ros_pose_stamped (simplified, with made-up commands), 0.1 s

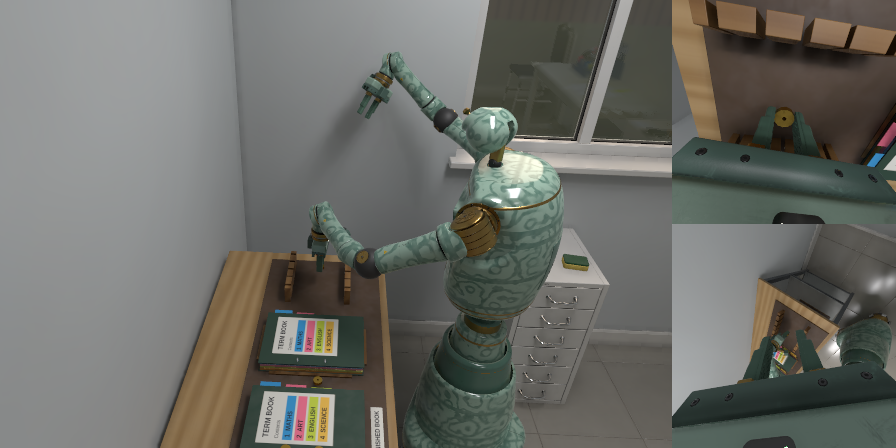R 594 -313 502, 31 48 -82, -45 -69 -57, 34. L 568 112 84, 1 0 -100, -28 96 -1, 25. Base. Camera -64 1501 1193, 33 -79 -52, -91 -40 3
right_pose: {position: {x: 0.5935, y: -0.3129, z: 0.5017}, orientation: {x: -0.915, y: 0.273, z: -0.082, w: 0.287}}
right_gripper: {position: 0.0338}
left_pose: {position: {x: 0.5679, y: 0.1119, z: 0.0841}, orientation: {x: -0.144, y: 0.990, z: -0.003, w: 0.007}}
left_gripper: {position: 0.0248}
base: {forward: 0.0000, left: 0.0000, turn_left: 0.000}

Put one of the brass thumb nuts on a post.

right_pose: {position: {x: 0.5936, y: -0.3127, z: 0.5017}, orientation: {x: -0.915, y: 0.273, z: -0.082, w: 0.287}}
left_pose: {position: {x: 0.5634, y: 0.1429, z: 0.1194}, orientation: {x: -0.202, y: 0.979, z: -0.006, w: 0.004}}
left_gripper: {position: 0.0132}
